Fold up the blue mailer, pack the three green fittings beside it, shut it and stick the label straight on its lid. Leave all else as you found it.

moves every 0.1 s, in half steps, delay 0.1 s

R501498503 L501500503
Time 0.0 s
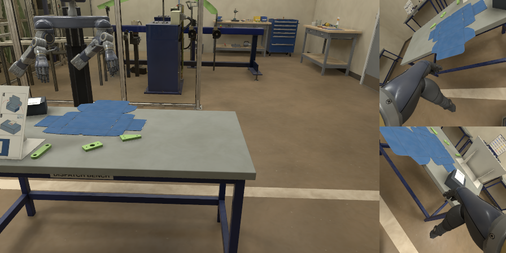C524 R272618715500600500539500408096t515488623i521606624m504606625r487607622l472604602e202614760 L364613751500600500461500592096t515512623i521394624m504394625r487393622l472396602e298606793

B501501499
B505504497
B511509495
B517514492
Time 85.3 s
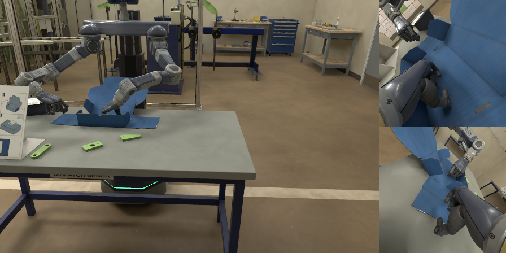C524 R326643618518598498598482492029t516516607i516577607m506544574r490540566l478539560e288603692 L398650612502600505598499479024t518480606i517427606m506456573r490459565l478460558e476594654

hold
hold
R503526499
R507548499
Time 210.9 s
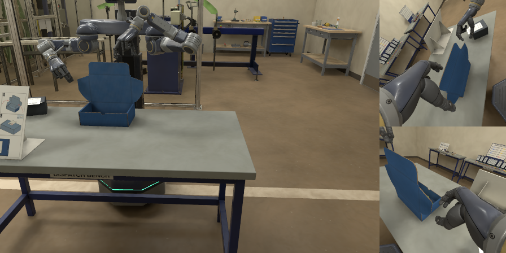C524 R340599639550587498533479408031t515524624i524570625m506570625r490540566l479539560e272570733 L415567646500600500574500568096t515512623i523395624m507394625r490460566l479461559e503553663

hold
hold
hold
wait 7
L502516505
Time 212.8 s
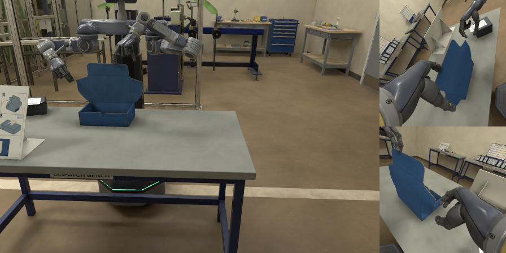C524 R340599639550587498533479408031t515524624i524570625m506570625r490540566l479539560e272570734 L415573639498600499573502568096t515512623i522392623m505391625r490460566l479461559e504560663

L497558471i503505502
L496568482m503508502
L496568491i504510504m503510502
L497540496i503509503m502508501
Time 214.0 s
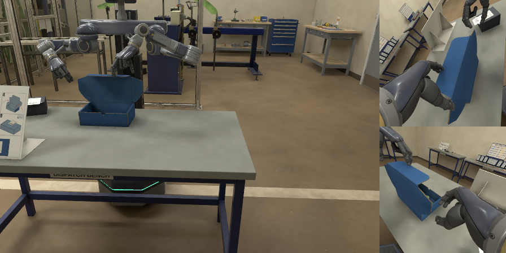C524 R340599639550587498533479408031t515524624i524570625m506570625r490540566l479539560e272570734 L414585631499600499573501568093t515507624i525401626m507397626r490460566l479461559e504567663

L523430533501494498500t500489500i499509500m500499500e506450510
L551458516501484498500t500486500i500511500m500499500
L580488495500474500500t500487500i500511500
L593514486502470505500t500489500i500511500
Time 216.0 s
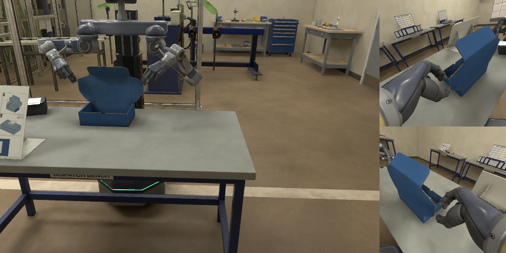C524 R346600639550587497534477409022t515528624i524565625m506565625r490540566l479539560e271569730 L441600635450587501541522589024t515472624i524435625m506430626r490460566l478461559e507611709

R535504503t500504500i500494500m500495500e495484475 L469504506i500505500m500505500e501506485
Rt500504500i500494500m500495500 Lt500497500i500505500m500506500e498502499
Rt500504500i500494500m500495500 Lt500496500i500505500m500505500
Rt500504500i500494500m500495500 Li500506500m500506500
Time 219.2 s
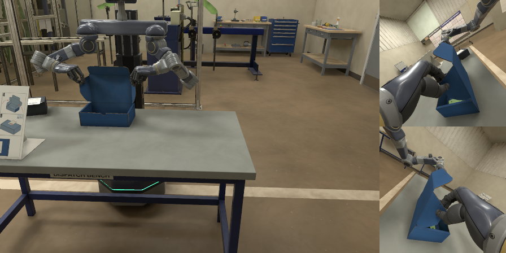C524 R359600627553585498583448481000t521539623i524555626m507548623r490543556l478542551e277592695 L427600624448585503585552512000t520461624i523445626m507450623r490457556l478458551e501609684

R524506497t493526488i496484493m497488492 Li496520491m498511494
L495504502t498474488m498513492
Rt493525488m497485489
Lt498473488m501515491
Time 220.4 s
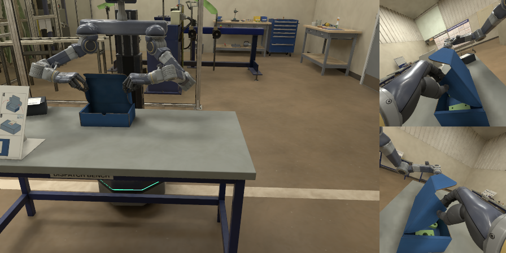C524 R366607613561578514577445469001t518539623i525557627m509555626r490543556l478542551e284594681 L422606613440578516579555529002t517462624i523446626m504445626r490457556l478458551e496609677

R502558467523504499500e527508467 L496558469523498499500
R501560473523504499500t494516494 L497560476523498499500t495480493m496511494
R501562480521502500500 L498562483524498501500
R501550489513502500500 L498550490517498502500
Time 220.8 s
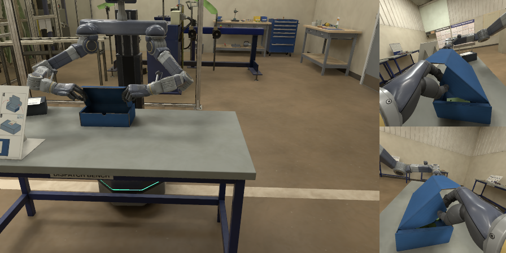C524 R366617606562573530577452457002t516539623i524557626m508555626r490543556l478542551e290595673 L421617605440574532579547540001t517462624i522446626m509446626r490457556l478458551e492606670

R500526496504504500500 L499526497t495481492m497513492
L501510503498496499500
Rt494516494i498488496m496483488 Li499515494m498514491
hold
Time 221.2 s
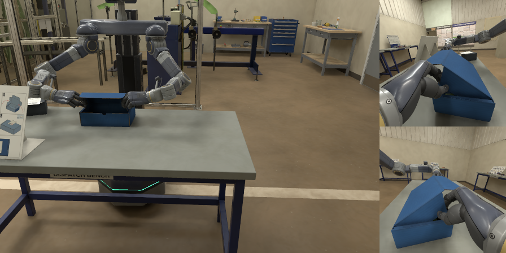C524 R366623605562570536577457453002t516538624i524557626m509554626r490543556l478542551e293596670 L421622604440570538579544544002t516463624i522446626m506446626r490457556l478458551e489607668

Lt495481493i498514495m500514491
Re503516506 Li496512496
Re511530508
R501504503e519542510 Li496514495m496512493
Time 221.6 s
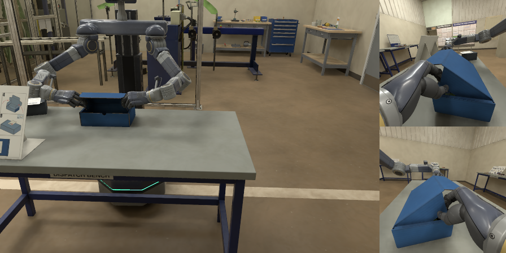C524 R366623605562570536577457453002t515538624i524557626m507554626r490543556l478542551e293597670 L421623604440570538579543544002t516463624i525446626m509447626r490457556l478458551e489607667

Re527546510
Re529544509
Rt496515494m498482487e530542507 Li496515494m497513492
Re533542506
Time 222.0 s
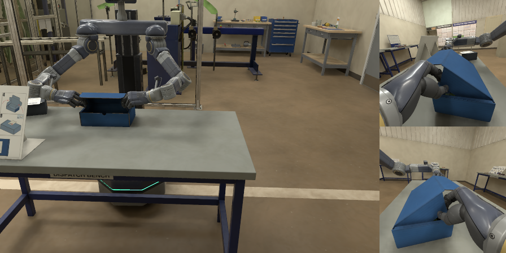C524 R366623605562570536577457453002t515538624i524557626m507554626r490543556l478542551e298604671 L421622604440571538579543544003t515463624i525445627m508447626r490457556l478458551e489607668

Rt497512496i499491497m499487491e531536505
R497504501496504500500t499504499i500497499m501495497e524526506
Rt500499500i500501500m500501500e514518507
R497502501498506499500t499498500i499502500m498502500 Lt497480493i497513495m496513491
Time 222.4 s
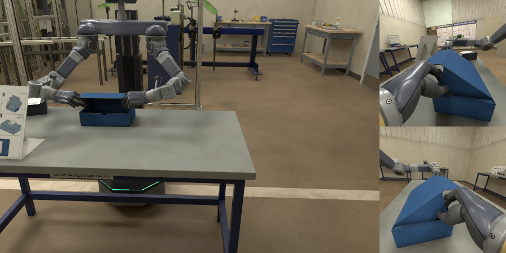C524 R366623605562570536577457453003t516538623i525557626m509554626r490543556l478542551e304611672 L421623604440571538579543544002t516463624i524446626m509447626r490457556l478458551e489607668

R497500501500506500500t499497500i499502500m499503500
R496500500499506502500t499496500i499503499m500504499
R497500501499506502500t500486500i500513499m499514499r500498504l500499504
R498498499502504501500t500476500i499517498m499519499r500499504l500499503
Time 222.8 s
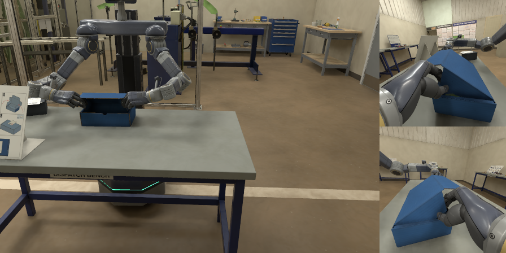C524 R365624605562570534576457450010t515535623i524562626m507558626r490543556l478542551e305612673 L421623604440571538579543544002t516464624i525447626m509447626r490457556l478458551e489607668

R498498499503504499500t500483501i500516499m499517500r500498507l501498505
R497502501506508501500t500492501i500507500l500500503 Lt498480493i496511496m496514490
R499506502508514502500m500503500r500500503l500500503
R499506502509514500500t500501500r500500502l500500502
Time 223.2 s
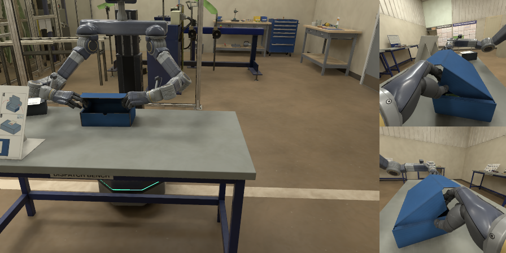C524 R365624604563570534574459446049t515514624i524579625m506578625r490541563l478540556e304613674 L421623604440570538579543544002t515464624i525447626m507446626r490457556l478458551e489607668

R499506502509512500500i500499500r500500502
R498504499510512498500l500500501
R496502495509514496500r500500502l500500501
R493498487509516491500
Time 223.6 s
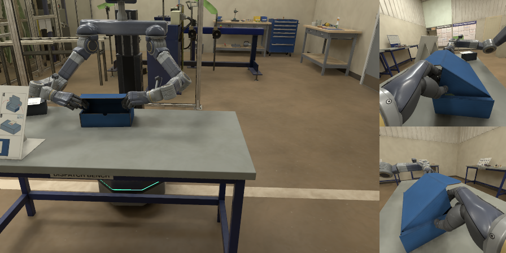C524 R365625604567567532568463436048t515515624i524578625m506578625r490541565l478540558e304615678 L421622604440570538579544544002t513464625i524447626m502447625r490457556l478458551e489607668

R491496479509516487500
R485494469506510489500l501500501
R476494465499502497500
R451486469491490509500l501499501 Lt501479492i496512495m503514490
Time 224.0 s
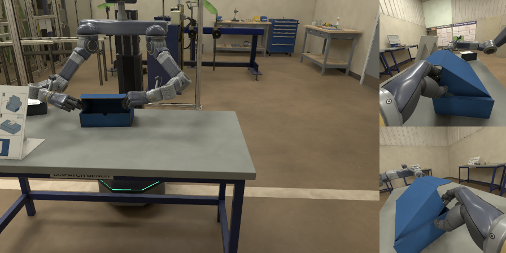C524 R363624599575560529558463427048t515515624i524578625m506578625r490541566l478540559e305616678 L421622604440570538579544544002t513464625i524447626m502447625r490457556l478458551e489607668

R432474480486482522500
R449460489481486535500e465434468
R481452497477494547500 L501502503497498501500
R498450504476498553500 L501502503t500480493m497513491
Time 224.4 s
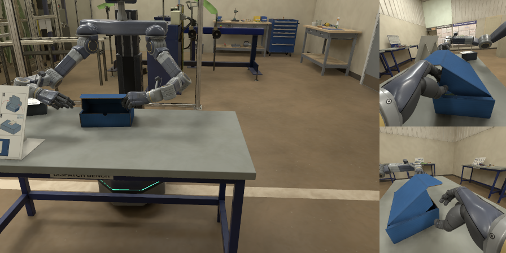C524 R351620594562573529569466436048t515515624i524578625m506578625r490541567l479539560e300605670 L421623604440571538579544544001t515464624i523448625m508447625r490457556l478458551e489607668

R504450505475500555500
R507450504475500555500
R512450504476502553500
R522452505480512546500e482442486
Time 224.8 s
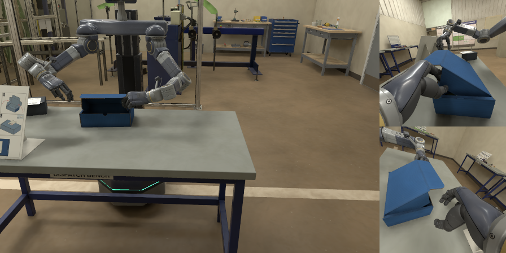C524 R350610593527595513580486442048t515515624i524578625m506578625r490541567l479539560e294594668 L421623604440571537579544543001t515464624i523448625m509448624r490457556l478458551e489607668

R536456510486522535500e488444484
R553456515491536520500
R570458517496550507500
R581464518497558501500
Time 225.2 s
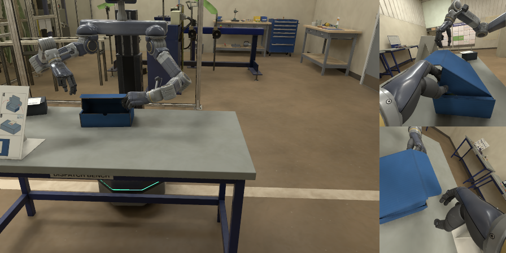C524 R356600594501600501571500430048t515515624i524578625m506578625r490541567l479539560e291583665 L421623604440571537579544543001t515464624i523448625m509448624r490457556l478458551e489607668

R587474519496558498500 Lt501480493m496514491
R596494519490558497500
R603512519484558496500e570478444
R609522517479556493500e590482441
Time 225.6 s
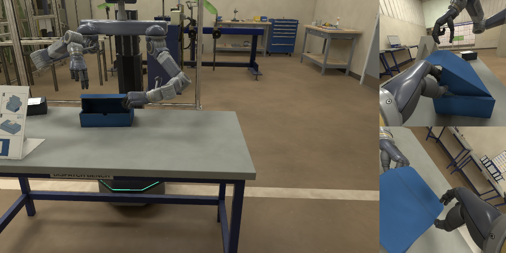C524 R375595598500600496535496406048t515515624i524578625m506578625r490541567l479539560e300575655 L421623604440571537579544543001t515464624i523448625m507447625r490457556l478458551e489607668

R603524516479552493500e607480444
R564516511484534496500e575488465
R522504505e529494488
Re503500499
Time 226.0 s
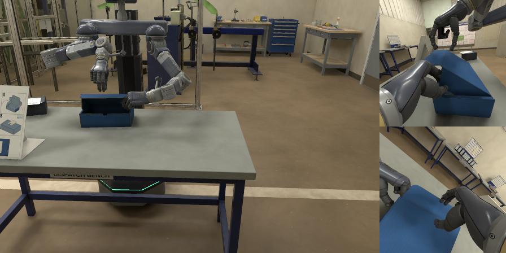C524 R395600600500598482501482402048t515515624i524578625m506578625r490541567l479539560e318571645 L421623604440571537579544543001t514464624i523448625m506447625r490457556l478458551e489607668

hold
R497500501 Lt501485495i499508497m499511493
R501506498498496499500 L503502504500492500500t500495499i500503499m499504498
R502512496496492500500 L504502505502488501500t500501500i500499500m499499500
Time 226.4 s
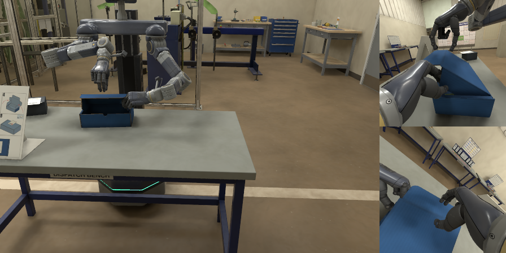C524 R396600600500598481500481402048t515515624i524578625m506578625r490541567l479539560e319571644 L421623604440571537579544543001t515464624i523448625m507448625r490457556l478458551e489607668

R502514496493490501500 L508502506503486499500t500502500i499499500m499498500
R503514495491492500500 L509502505503486499500t500503499i499498499m500497499
R503514495492492498500 L509500505503486499500t500504500i499498499m500497499
R503514495494492499500 L506500506503486499500t500512500i500487500m500488500r500502504l500500503
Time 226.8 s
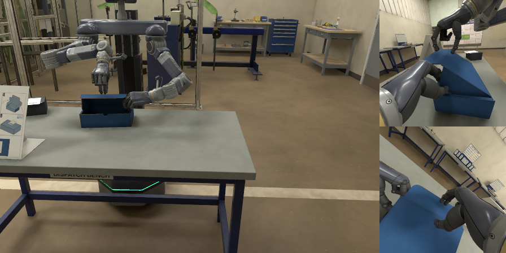C524 R396603599501597477506477403048t515515624i524578625m506578625r490541567l479539560e317574645 L423623604437571533575543551007t514466624i523444626m506445625r490457556l478458551e491609672

R501508498496494500500 L506500506503488499500t501517500i500481499m500485501r500501503l500501503
L505500503504488500500t501512500i501486500r500502507l501502506
L504504502507486499500t500503500i501495500m500494500r500501504l500501503e509508516
L504506502509484500500t500497500r500500504l500500503
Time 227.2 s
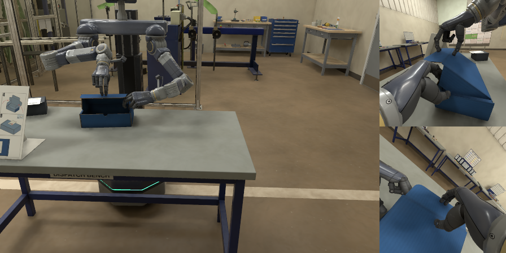C524 R397604598502597474510474404048t515515624i524578625m506578625r490541567l479539560e315575646 L424623604435570529570541559037t515481624i523428625m506430625r490458560l478460555e492612677

L501506503509486500500r500500502l500500502
L499506502509488500500r500500502
L503504499510488503500
L505500496509488505500r500500502l500500501
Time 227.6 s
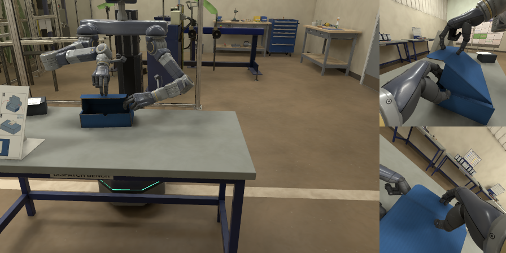C524 R397605598502597474510474404048t515515624i524578625m506578625r490541567l479539560e315576646 L424625604432568526563536569036t515478624i524428626m506428625r490459564l478460558e494614681

L506498489509486509500r500501501
L510496481507484513500r500501501
L519496472504488509500l501501501
L530494469499498502500
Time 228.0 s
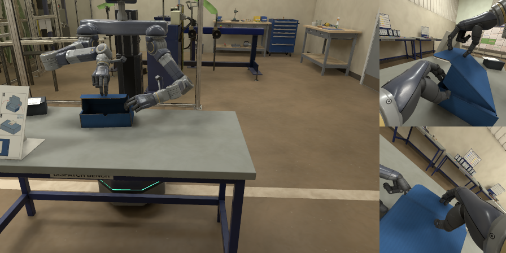C524 R397605598502597474510474404048t515516624i524578625m506578625r490541567l479539560e315576646 L426625601425561523552535577035t515478624i524428626m506428625r490460566l478460559e493616683

L552486478491512491500e519456460
L571476495485524476500
L553472524479528464500
L524474549472528455500
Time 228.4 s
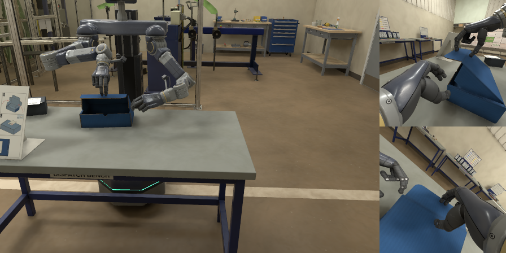C524 R397605598502597474510474404048t515515624i524578625m506578625r490541567l479539560e315576646 L437622597431568525560535572035t515478624i524428626m506428625r490460566l479461560e496608677

L506476562469526452500
R499500502 L502476564470526450500e540462519
L501478566470526450500e539458516
Re498494499 L498480567469526452500e533462515
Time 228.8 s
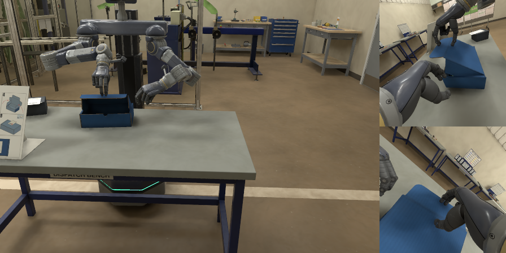C524 R397605598502597474510474404048t515515624i524578625m506578625r490541567l479539560e315576646 L442618608464591518583523550035t515478624i524428626m506428625r490460566l479461560e505601680

Rt501500500 L489488571474522459500e525474518
L478496579481518467500e518484521
L459510589488512480500e511502526
L440520595493506492500
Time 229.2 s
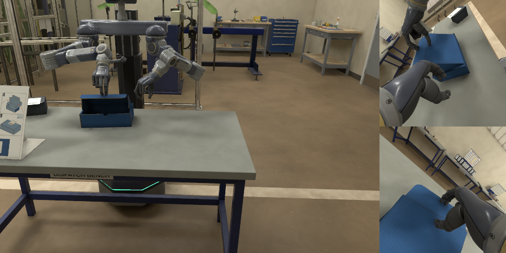C524 R397605598502597474510474404048t515515624i524578625m506578625r490541567l479539560e315575646 L441616623496600502594503533035t515478624i524428626m506428625r490460566l479461560e511595685

L425528587494502499500
L413530567488500505500
L397534540479502509500
L386536519469502511500e458548485
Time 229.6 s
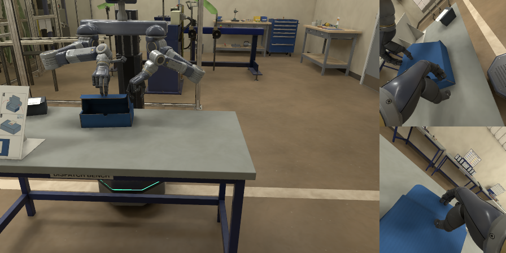C524 R397605598502597474510474404048t515515624i524578625m506578625r490541567l479539560e315575646 L426622640499600495595502531035t515478624i524428626m506428625r490460566l479461560e509602690

Rt501500501 L381536507465502511500e447554481
L386532501466504513500e439560488
L427520502477502508500e459540496
Le486514501
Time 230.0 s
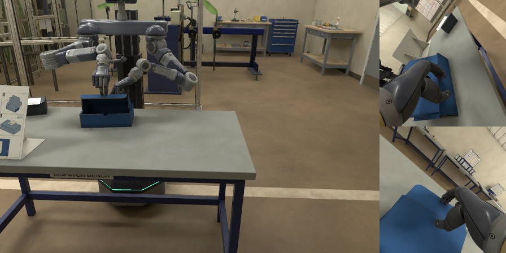C524 R397605598502597474510474404048t515515625i524578625m506578625r490541567l479539560e315575646 L401629641491596472595517526035t515478624i524428626m506428625r490460566l479461560e498613686

L498500499497500501500
L503500499
R500500500501500498500t500500499 L501502498t500496500i500505500m500504500
R500504496513500500500 L501504494t500495500
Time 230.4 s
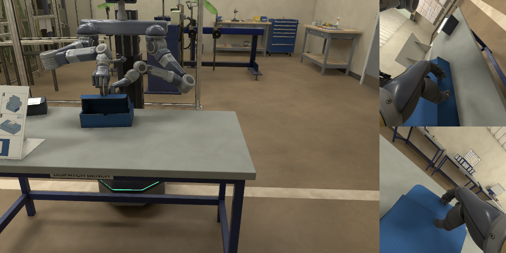C524 R397605598502597474510474404048t515516625i524578625m506578625r490541567l479539560e315574646 L398630641489594468595519525035t515478624i524428626m506428625r490460566l479461560e496615686

R502510492528500503500 L501508489i500505500m500504500
R502512492534500504500 L503508486i500502500m500501500
R501510494535500503500 L502508488t500492498i500505499m500504499r500500498l500500498
R501510498535500503500 L501504494t500498500i500502500m500501500r500499500l500500499
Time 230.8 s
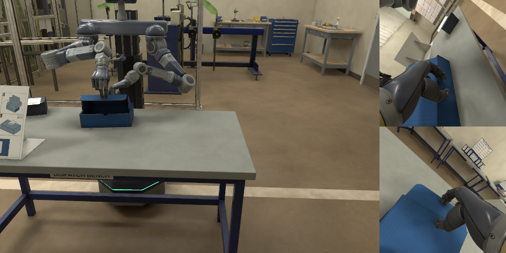C524 R397607597501600491510491401048t515515624i524578625m506578625r490541567l479539560e318574645 L398631639490594468595519525026t515474624i524433626m506433625r490460566l479461560e496615686

R501510498534500504500m500500501 Lt500492498i500505499m500504499r500499498l500500499
R500512500532500503500e528490490 Lt500503501i500498500m500500501r500500501l500500501
R499516502533500502500e528490490 L500500500
R500522504535500503500
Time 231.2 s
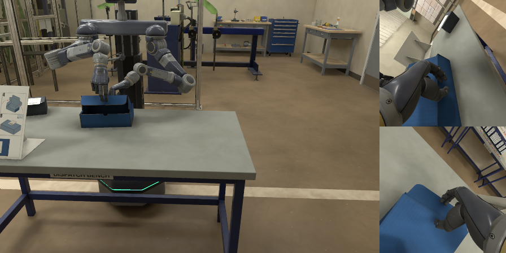C524 R397609597498599517510517402048t515515624i524578625m506579625r490541567l479539560e324572643 L398632638489594468595519525016t515468623i524437625m506436625r490459565l479461559e496615686

R500526509535500503500m500498500
R500530513530500503500 L499498502m500499500
R498536517526500502500 Lm500498500
R498542512524498501500m500496499
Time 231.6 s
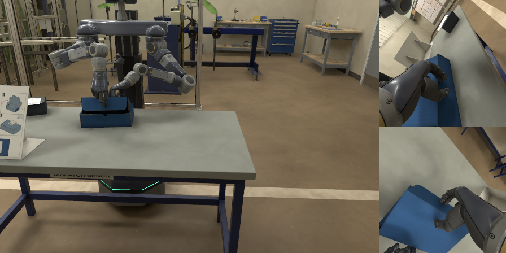C524 R397614599496591541509541409049t515515624i524578625m506581626r490541567l479539560e330573641 L398632638489594468595519525023t515472624i524434625m507435625r490460566l479461559e496615686

R499542506521498502500m500495499
R500528504512500502500 Lm499498501
hold
Rm500496500
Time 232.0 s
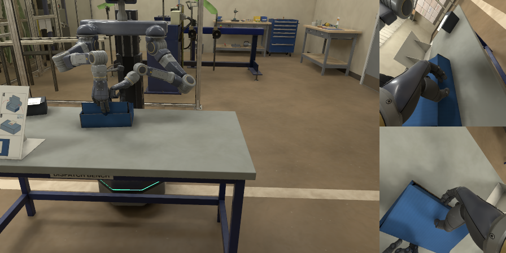C524 R397621600495585553509553416048t515516624i524579625m506579625r490541567l479539560e334576641 L398632638489594468595519525023t515472624i524434625m507435625r490460566l479461559e496615686

hold
hold
hold
R500500491i499499500 Lm500497501
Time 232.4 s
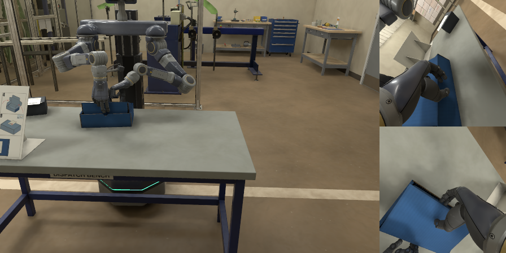C524 R397621600495585553509553416048t515516624i524579625m506578625r490541567l479539560e334576641 L398632638489594468595519525023t515472624i524434625m506435625r490460566l479461559e496615686

R501498480496498500500
R501498480479500498500
R499502488459500496500m501500500e454508510
R497508494446500494500i501500500m500502500e441514514 Lm500501500
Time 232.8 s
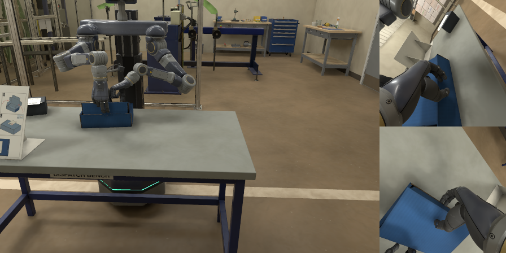C524 R398621596495588548510548413048t515513624i523578625m506575625r490541567l479539560e334576641 L398632638489594468595519525024t515472624i524434625m506432626r490460566l479461559e496615686

R497514496445500493500t500505500m500503500
R498522499453500495500 Lm500502499
R498526499463500496500t499506500 L499494502
R500526500475500496500t499506500 L502460508
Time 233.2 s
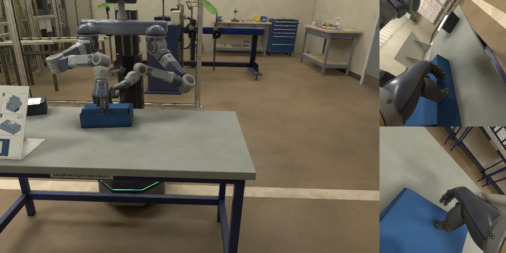C524 R398624594498599513511513401050t516512624i524578625m506578625r490541567l479539560e323580644 L398632638489594468595519525024t515472624i524434625m506433626r490460566l479461559e496615686

R500516500486500497500t499506500 L511426513499500497500
R499480497502500501500 L542430502499504493500
R499454497514502503500e514466487 L573452487499506488500
R503458499511500501500t500499500 L592468476498508487500
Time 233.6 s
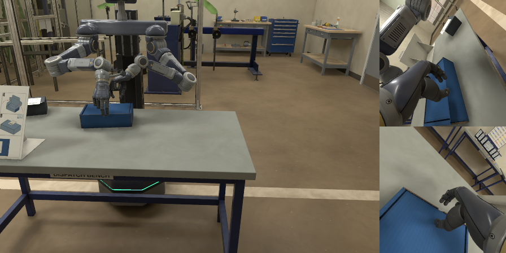C524 R397626593499600504511504401045t514518624i524578625m506578625r490541567l479539560e321582646 L402620639491594468595517524023t515472624i524434625m506434625r490460566l479461559e499609681

Rt501497500 L591474478498510487500
L557484487500506491500
hold
Rt500499500
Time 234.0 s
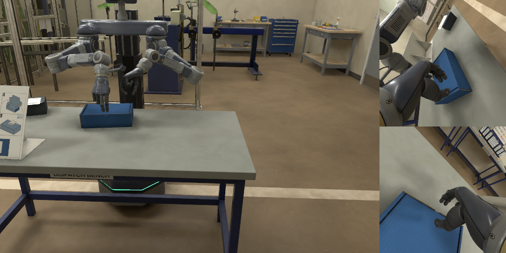C524 R398621593499600509511509401047t515516624i524578625m506578625r490541567l479539560e322578644 L420615635497594467598510519023t515472624i524434625m506434625r490460566l479461559e508601687

L497500501
hold
hold
hold
L497500501
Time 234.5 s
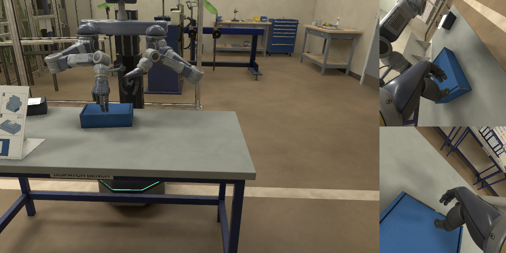C524 R398621593499600509511509401047t515516624i524578625m506578625r490541567l479539560e322578644 L420615634498594467598509519023t515472624i524434625m506434625r490460566l479461559e508601687

hold
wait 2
R450486510511496501500
R399472519520494501500e427490527
R377466523521492502500e419486534
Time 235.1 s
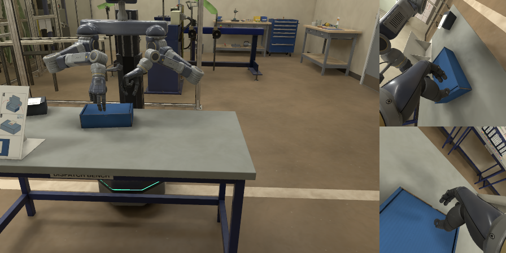C524 R391619594498599514512514402047t515516624i524578625m506578625r490541567l479539560e319578645 L420615634497594467598509519023t515472624i524434625m506434625r490460566l479461559e508601686

R378470526523490503500e426490538
R380476525525490504500e435490538
R381480523524490506500e441488539
R379484524522490505500e448490538
